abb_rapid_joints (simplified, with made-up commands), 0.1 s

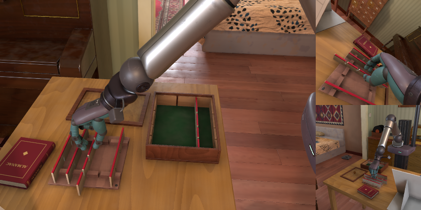R joints -6 47 3 91 -36 3 35, 669 105 56, 5 1 -100, 99 14 5, 13, tips 15 33 124, 24 61 125, 7 61 125, -10 40 66, -21 39 59. Torso joints 659. Camera 392 621 589, 16 -79 -59, -98 -21 1
MoveAbsJ [-6.5,46.6,2.8,90.6,-35.6,3.5,34.7], v10, fine, tool0;
g_MoveTo 13.5;
Set_thumb [14.8,32.8,123.9];
Set_index [24.0,61.1,125.3];
Set_middle [6.5,61.5,125.5];
Set_ring [-10.0,40.4,65.9];
Set_little [-21.4,38.9,59.4];
Set_torso [659.3];

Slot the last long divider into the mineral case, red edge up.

MoveAbsJ [-8.4,48.6,0.2,90.5,-35.0,1.1,35.5], v150, fine, tool0;
g_MoveTo 13.4;
Set_thumb [14.8,32.9,123.9];
Set_index [24.2,61.1,124.6];
Set_middle [6.6,62.2,125.0];
Set_ring [-10.0,40.5,66.1];
Set_little [-21.2,38.9,59.4];
